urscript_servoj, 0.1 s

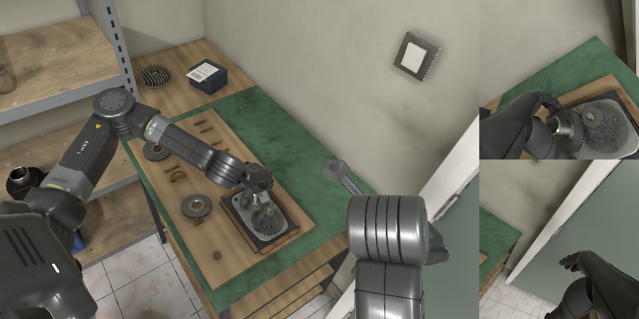R joints 117 24 -65 78 -110 103 -131, 580 -110 346, 0 0 -100, 100 0 0, 96, tips 15 -12 123, 21 106 124, 4 106 125, -13 107 122, -28 104 102. L joints 112 51 -103 112 60 -80 86, 545 237 82, -1 -1 -100, -93 -36 1, 87, tips 15 5 124, 24 -97 125, 6 -97 125, -10 -42 58, -22 -41 52. Torso joints 191. Base. Camera 259 -204 842, 30 58 -76, 89 -45 2
servoj([2.0507, 0.4104, -1.1422, 1.3690, -1.9229, 1.7920, -2.2859]) # right
rq_move(0) # right
set_thumb([0.015, -0.012, 0.123]) # right
set_index([0.021, 0.106, 0.124]) # right
set_middle([0.004, 0.106, 0.125]) # right
set_ring([-0.013, 0.107, 0.122]) # right
set_little([-0.028, 0.104, 0.102]) # right
servoj([1.9489, 0.8834, -1.8018, 1.9481, 1.0427, -1.3892, 1.5041]) # left
rq_move(25) # left
set_thumb([0.015, 0.005, 0.124]) # left
set_index([0.024, -0.097, 0.125]) # left
set_middle([0.006, -0.097, 0.125]) # left
set_ring([-0.010, -0.042, 0.058]) # left
set_little([-0.022, -0.041, 0.052]) # left
set_torso([0.191])
set_base([0.000, 0.000, 0.0000])

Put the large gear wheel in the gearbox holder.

servoj([1.9950, 0.9087, -1.7618, 1.9571, 1.1107, -1.4191, 1.4427]) # left
rq_move(0) # left
set_thumb([0.015, 0.010, 0.123]) # left
set_index([0.024, -0.102, 0.125]) # left
set_middle([0.006, -0.104, 0.125]) # left
set_ring([-0.010, -0.040, 0.062]) # left
set_little([-0.021, -0.039, 0.057]) # left
set_base([0.000, 0.000, -0.0001])
